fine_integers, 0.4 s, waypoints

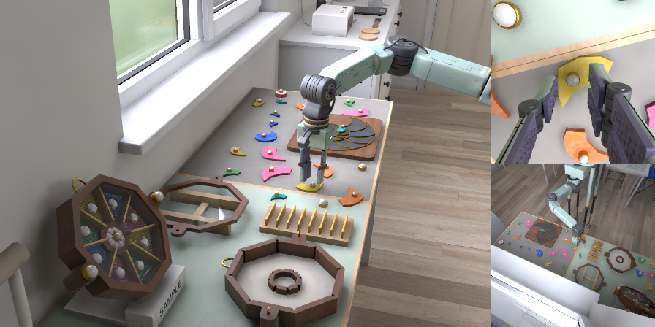R 706 333 46, 0 0 -100, 99 -12 0, 30. Base. Camera 294 1614 756, 39 -80 -45, -90 -43 0
70568,33340,4581,23435,20873,-8,2969,0,0,0

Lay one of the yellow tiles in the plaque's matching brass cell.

70451,33173,2641,23431,20884,-2,2970,0,-1,0
